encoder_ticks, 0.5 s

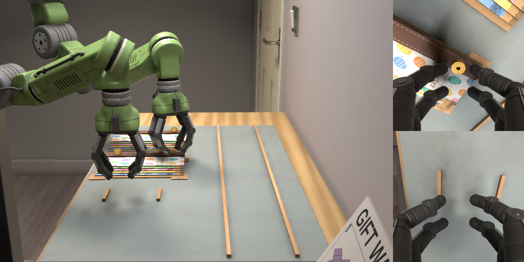R joints 10 -27 81 59 119 149 93, 452 -263 884, 0 0 -100, 96 28 0, 32, tips 18 -24 147, 18 23 146, -18 23 146, -18 -23 146. L joints -26 7 40 69 127 142 10, 509 -20 855, 6 -7 -100, 78 63 0, 28, tips 19 22 147, 18 -22 147, -18 -22 146, -18 22 146. Torso joints 682. Base. Camera 814 -1230 1289, -19 94 -30, 98 19 -1
2159,1739,2971,2722,3399,3743,3106,32,18,-24,147,18,23,146,-18,23,146,-18,-23,146,1756,2122,2500,2828,3496,3660,2165,28,19,22,147,18,-22,147,-18,-22,146,-18,22,146,682,0,0,2048

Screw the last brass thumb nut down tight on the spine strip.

2159,1739,2971,2722,3399,3743,3106,31,18,-25,147,18,23,146,-18,23,146,-18,-23,146,1744,2168,2399,2904,3376,3718,2828,28,19,22,147,18,-22,147,-18,-22,146,-18,22,146,682,0,0,2048
